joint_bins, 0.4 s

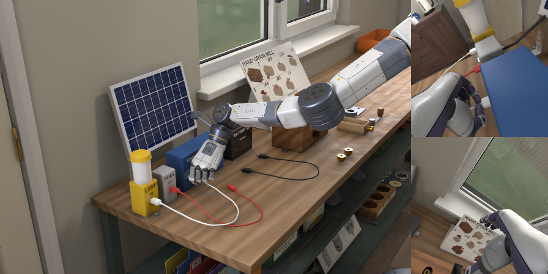R joints 121 7 -96 77 -95 82 -109, 593 61 511, 0 0 -100, 100 0 0, 96, tips 15 -12 123, 21 106 124, 4 106 125, -13 107 122, -28 104 102. L joints 37 50 -45 60 25 -77 117, 558 593 36, 20 0 -98, 21 -98 4, 0, tips 17 -38 106, 19 -55 108, 7 -45 63, -10 -42 57, -22 -41 51. Torso joints 795. Base. Camera -377 1525 751, 64 -66 -39, -73 -68 -4

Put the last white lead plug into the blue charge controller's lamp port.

128 128 128 128 128 128 128 255 128 128 128 128 128 128 128 128 128 128 128 128 128 128 128 128 128 128 127 128 128 128 25 127 138 131 127 118 131 128 128 136 128 129 133 129 130 134 128 128 128 128
